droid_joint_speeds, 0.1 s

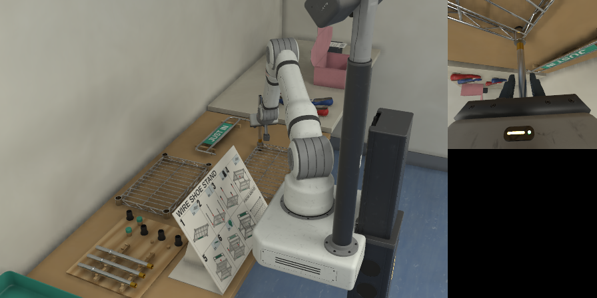R joints 58 59 94 -1 -22 0, 456 -621 121, 41 -64 -65, 84 55 -1, 31. Torso joints 592. Base. Camera -276 1255 1196, 37 -77 -51, -91 -42 -3

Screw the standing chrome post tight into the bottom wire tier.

[-0.01, -0.39, -0.09, 0.19, 0.93, -0.16, 0.71, -0.001, 0.000, 0.000, 0.00]
